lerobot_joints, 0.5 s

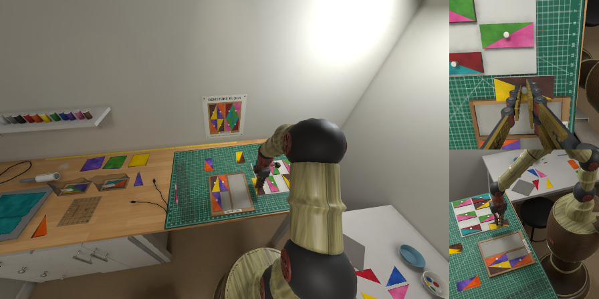R joints 22 5 36 99 -1 39 -102, 488 -189 85, -1 -1 -100, -99 16 0, 10. Torso joints 266. Base. Camera 56 164 863, 69 -22 -69, -30 -95 0
{"j1.pos": 22.2, "j2.pos": 5.2, "j3.pos": 36.4, "j4.pos": 99.5, "j5.pos": -0.9, "j6.pos": 38.8, "j7.pos": -102.1, "grip.pos": 8, "t1.pos": 266.4, "forward.pos": 0.0, "left.pos": 0.0, "turn_left.pos": 0.0}

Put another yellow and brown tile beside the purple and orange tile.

{"j1.pos": 8.4, "j2.pos": 1.4, "j3.pos": 38.0, "j4.pos": 104.5, "j5.pos": 0.0, "j6.pos": 36.3, "j7.pos": -89.0, "grip.pos": 0, "t1.pos": 266.4, "forward.pos": -0.1, "left.pos": 0.0, "turn_left.pos": 0.0}
